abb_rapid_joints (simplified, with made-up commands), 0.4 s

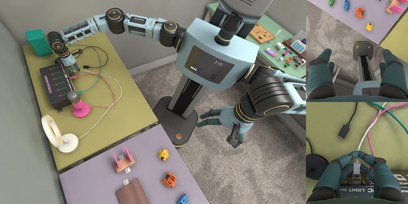R joints 79 81 -93 51 -82 85 86, 361 -667 828, -10 6 -99, 45 89 1, 0, tips 19 -3 131, 19 6 132, -19 13 130, -19 -14 130. L joints 139 34 -110 93 -50 98 -35, 429 133 1138, 0 0 -100, 0 -100 0, 112, tips 19 66 131, 19 -66 131, -19 -66 131, -19 66 131. Torso joints 634. Base. Camera 728 -28 1612, -49 -15 -86, -50 86 13
T_ROB_R: MoveAbsJ [79.1,80.9,-93.2,50.6,-82.4,84.8,86.0], v10, fine, tool0;
T_ROB_R: g_MoveTo 0.0;
T_ROB_R: Set_thumb [19.2,-2.8,130.8];
T_ROB_R: Set_index [18.6,6.5,131.9];
T_ROB_R: Set_middle [-18.6,13.1,130.4];
T_ROB_R: Set_ring [-18.6,-14.1,130.1];
T_ROB_L: MoveAbsJ [138.8,33.8,-109.7,93.1,-50.2,97.9,-35.0], v10, fine, tool0;
T_ROB_L: g_MoveTo 111.7;
T_ROB_L: Set_thumb [18.6,66.1,131.0];
T_ROB_L: Set_index [18.6,-66.1,131.1];
T_ROB_L: Set_middle [-18.6,-66.1,131.0];
T_ROB_L: Set_ring [-18.6,66.1,131.0];
Set_torso [634.5];
Set_base [0.0,0.0,0.0];

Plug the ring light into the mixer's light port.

T_ROB_R: MoveAbsJ [78.7,72.4,-92.8,36.4,-81.8,85.9,80.3], v150, fine, tool0;
T_ROB_R: Set_thumb [19.0,25.9,110.2];
T_ROB_R: Set_index [18.6,-35.4,95.6];
T_ROB_R: Set_middle [-18.6,-26.7,101.7];
T_ROB_R: Set_ring [-18.6,25.0,102.4];
T_ROB_L: MoveAbsJ [138.6,33.3,-109.8,92.5,-50.2,97.9,-35.1], v10, fine, tool0;
Set_base [-0.2,0.1,0.0];
